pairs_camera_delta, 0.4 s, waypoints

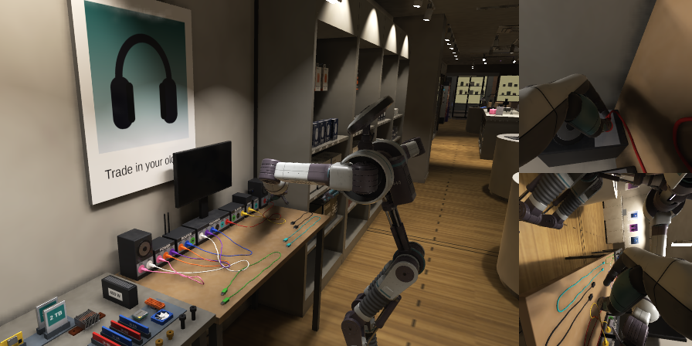R 417 161 2290, -75 65 8, 0 12 -99, 16, tips 21 33 153, 23 84 155, 9 54 92. L 69 188 2497, -62 53 58, -49 32 -81, 0, tips 19 -44 153, 24 -71 155, 9 -56 79. Base. Camera 835, 1 -97 -24

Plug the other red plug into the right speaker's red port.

R: position x=-1 y=+1 z=+1 grip=+1 thumb thumb_x=+0 thumb_y=+0 thumb_z=+0 index index_x=+0 index_y=+0 index_z=+0 middle middle_x=+0 middle_y=+0 middle_z=+0 | L: position x=-4 y=+0 z=+3 rotation rx=+0.0 ry=+0.5 rz=+0.1 grip=+1 thumb thumb_x=+3 thumb_y=-21 thumb_z=-7 index index_x=+3 index_y=+20 index_z=-8 middle middle_x=+0 middle_y=+0 middle_z=-1 | base forward=+0 left=+0 turn_left=+0.0
